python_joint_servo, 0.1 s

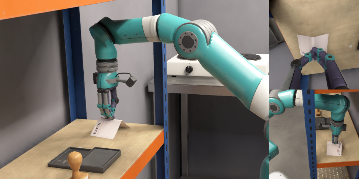R joints 57 44 52 -31 101 -124, 334 -411 1001, 1 0 -100, 81 59 1, 0, tips 0 -4 123, 10 1 124, -10 0 124. Torso joints 523. Camera 758 716 1380, -40 -88 -25, -91 42 -4
arm.servo_j([0.987, 0.771, 0.911, -0.533, 1.756, -2.158])
arm.gripper.move(0.000)
arm.move_thumb(0.000, -0.004, 0.123)
arm.move_index(0.010, 0.001, 0.124)
arm.move_middle(-0.010, 0.000, 0.124)
torso.move(0.523)

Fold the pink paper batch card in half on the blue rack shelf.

arm.move_thumb(0.000, -0.008, 0.123)
arm.move_index(0.010, 0.006, 0.125)
arm.move_middle(-0.010, 0.006, 0.125)
